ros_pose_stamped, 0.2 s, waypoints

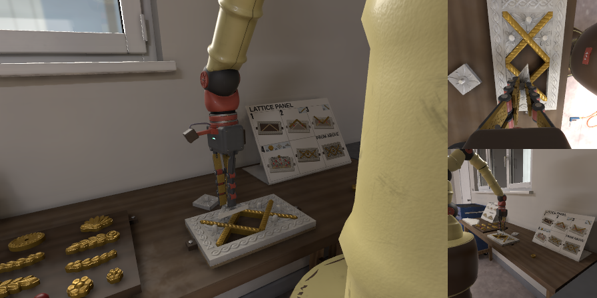R 446 73 888, -4 -1 -100, -99 -12 4, 10. Base. Camera -51 256 1160, 91 -32 -27, -35 -94 -5
pose: {position: {x: 0.4456, y: 0.0728, z: 0.8881}, orientation: {x: 0.748, y: -0.663, z: -0.014, w: 0.017}}
gripper: {position: 0.0104}
base: {forward: 0.0000, left: 0.0000, turn_left: 0.000}

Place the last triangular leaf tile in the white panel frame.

pose: {position: {x: 0.4032, y: 0.0782, z: 0.8800}, orientation: {x: 0.739, y: -0.672, z: -0.032, w: 0.035}}
gripper: {position: 0.0003}
base: {forward: 0.0000, left: 0.0001, turn_left: 0.000}
